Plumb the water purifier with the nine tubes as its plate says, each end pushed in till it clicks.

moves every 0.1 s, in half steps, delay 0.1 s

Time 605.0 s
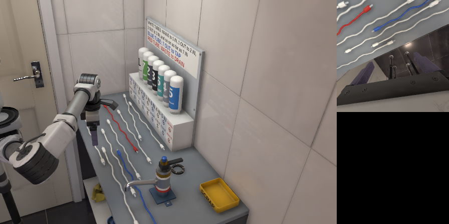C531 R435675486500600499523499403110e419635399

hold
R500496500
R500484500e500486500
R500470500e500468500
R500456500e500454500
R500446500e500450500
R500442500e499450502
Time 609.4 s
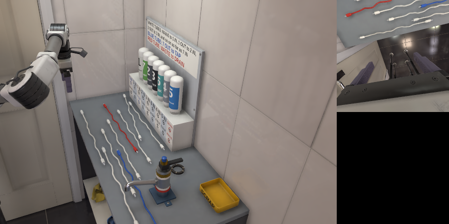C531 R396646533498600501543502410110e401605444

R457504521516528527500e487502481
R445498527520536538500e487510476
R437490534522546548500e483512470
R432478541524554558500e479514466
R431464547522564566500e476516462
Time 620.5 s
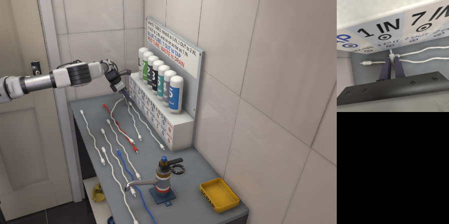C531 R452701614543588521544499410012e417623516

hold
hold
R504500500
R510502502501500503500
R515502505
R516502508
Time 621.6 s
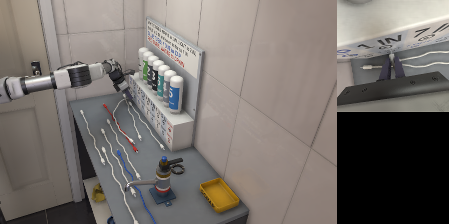C531 R456702616541589520544500410012e416626518

R534502516
R534502516
R531502515
R518502509
R511502505e500490496
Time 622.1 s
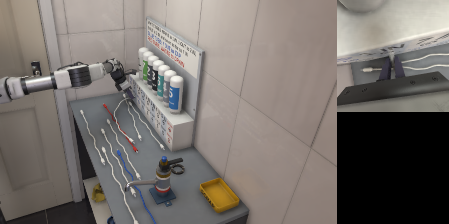C531 R457702617541589519544499410012e416627520

R502500501504500495500
R496500498
R495500497501500498500
hold
hold
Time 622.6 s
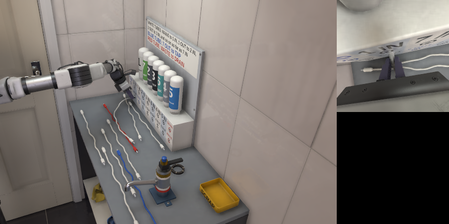C531 R457702616542588521544500410012e416625519

hold
hold
R495500497500500500511
hold
hold
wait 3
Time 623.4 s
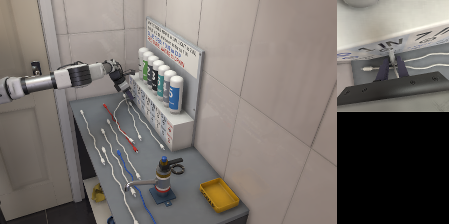C531 R456702616542588521544500410023e416625518

R498498499
R495492496
R492480483500506500500
R489466464500514500500
R491458436500526500500
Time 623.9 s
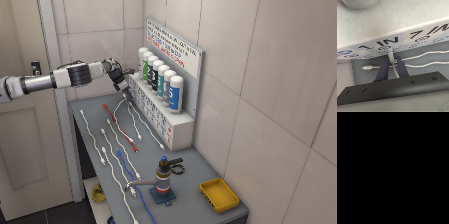C531 R455699614543588520542500409023e416624517

R497460403500540500500e504450444
R507468384500548500500e503452433
R513480374499552502500e500458429
R517488371499552502500e499468431
R519494372499552502500e499474433
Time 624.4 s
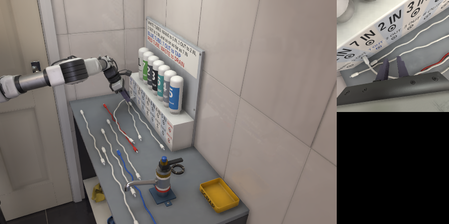C531 R456691585547588501502500400023e417611499

R521496373499552502500e496478434
R522502373499552502500e500502429
R523504372499552502500e501518423
R522508373500552500500e498514426
R522510373498550499500e493506435
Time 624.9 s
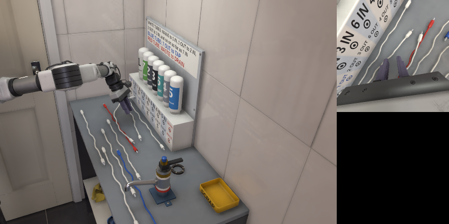C531 R462691552542589481458501409023e417611480

R522516375498550499500e491502440
R520524388499546502500e493510450
R516534410499538502500e494512462
R510534443500524500500
R505526471
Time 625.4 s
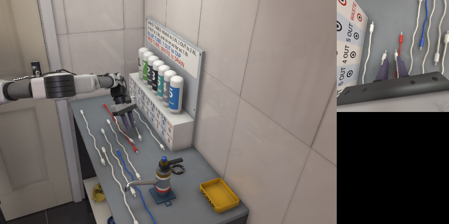C531 R466697528533589468430500428023e415613470

R500514491500502500500
R498506499
hold
hold
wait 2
R503506499500502500495
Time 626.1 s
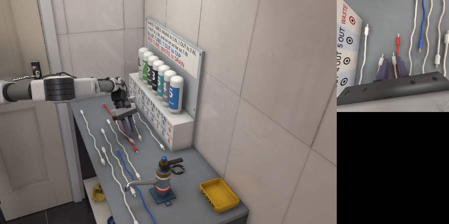C531 R466700526533589467429500430023e415615468

R503514499500506500500
R504526497499510502500
R504532495499510502500
R504534495500508500500
R502532496500506500500
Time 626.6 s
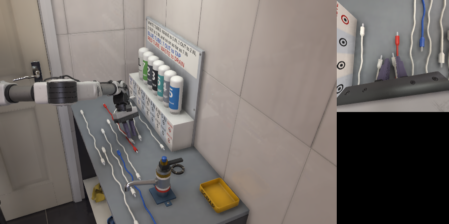C531 R467705526530589465425499434018e417618469

R500524500e505512509
R500516500e502502505
hold
R500502500
R505500504
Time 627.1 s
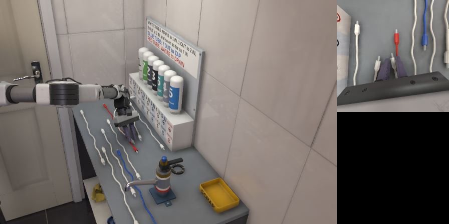C531 R467709525529589464423499436018e417621471

R507500508
R511500510
R511500510
R511500510
R509500509
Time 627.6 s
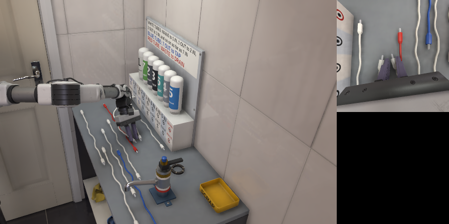C531 R470709528529589464423499436018e418622473

R505504504
R500508500
R497512501
R496512505
R495508506
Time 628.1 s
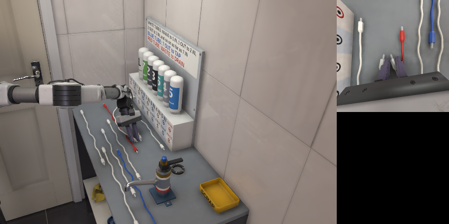C531 R470711528529589464423499436017e419624474

hold
hold
R497504501500500500482
hold
hold
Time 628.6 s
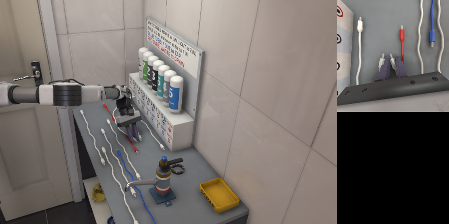C531 R470711529530588464423500436018e419624474

hold
R499504502
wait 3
R499504502502498501510
R499504502502498501506
hold
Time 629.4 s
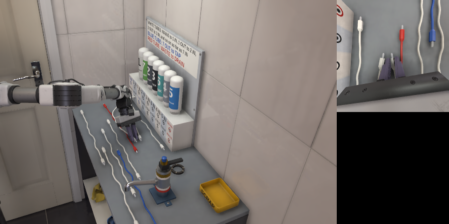C531 R470711529530588464424500435012e419624474

hold
hold
hold
R497502501
R492500507
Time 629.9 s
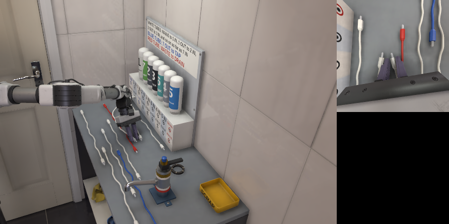C531 R470711529530589465424500435018e419624474

R490500513
R488502516
R490502511
hold
hold
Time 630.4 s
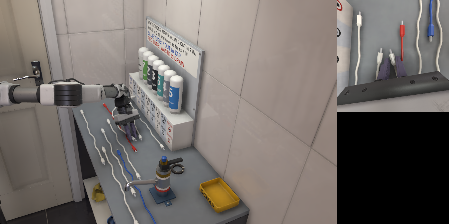C531 R467711531530588464424500435018e419624475

R500502500500500500482
hold
hold
hold
hold
hold
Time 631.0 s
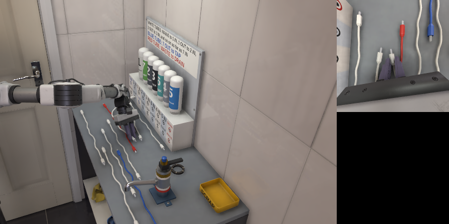C531 R467711532530589464424500435012e419624475

R502502501
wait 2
R502494501
R502482501500498500500e497482501
R501454503500486500500e493464492
R499426506498472499500e486450478
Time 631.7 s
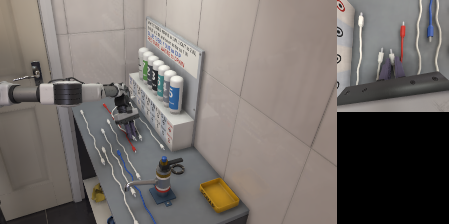C531 R467707532531589465426500433012e418620475

R499400515498456499500e479434470
R501390527498446499500
R497390547499440497500e481460471
R495402566499440497500e488478483
R494424588499440497500e499492506
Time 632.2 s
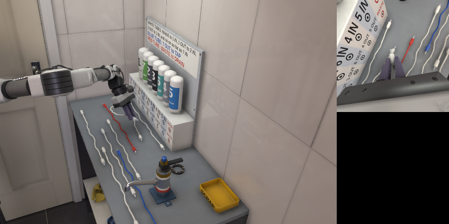C531 R467684539544588480459500409012e414609469

R492448605499440497500e511516523
R488476618499438497500
R488498623501438498500
R493516623502438496500
R496532615502440496500e516534550
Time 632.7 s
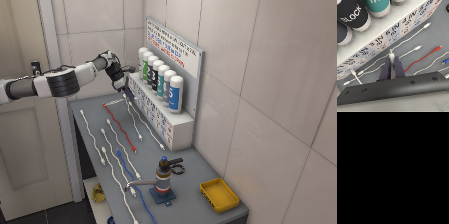C531 R464675567549587505511499401012e416612475

R505548593501448498500e513538537
R509556566501458498500e511540527
R510548536503476499500
R507532514
R504514502
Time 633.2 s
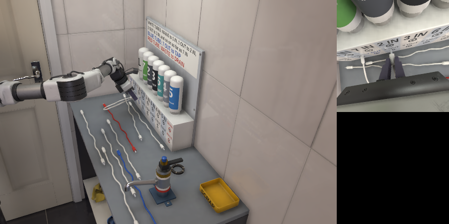C531 R465686585546586522545500411012e420622484

hold
hold
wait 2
R505500503
R511500505
R514500507
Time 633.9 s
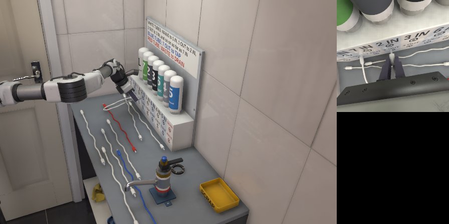C531 R466687585546586523544500410012e420623484

R516500508
R520500509
R522500510
R528502511
R528504511500500496500
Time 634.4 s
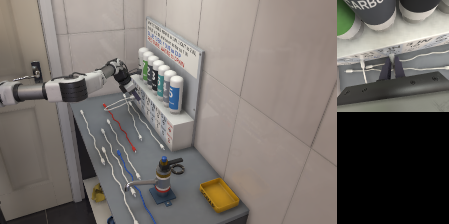C531 R470687587545586522544500410012e420625488

R532504513e500500518
R532504513503500495500
hold
hold
R521504508
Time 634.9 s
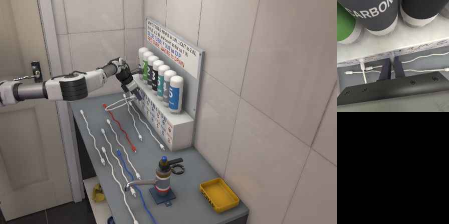C531 R471687588545587521545499410012e420624490

R514504504504500495500
R506504501
R499502497502500496500
R497502496
hold
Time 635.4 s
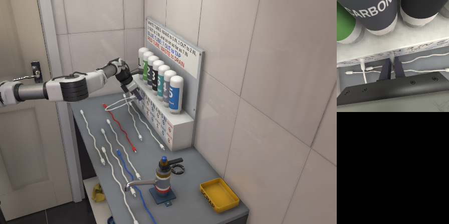C531 R471687588545586522545500411012e420624488

hold
hold
hold
R497502496499502502511
hold
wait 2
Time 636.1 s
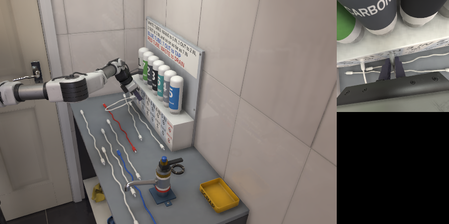C531 R471687587546586522544500410020e420624488

R498496499
R496490498
R490478489500506500500
R486466473500520500500e494468488
R486458456500536500500e493460488
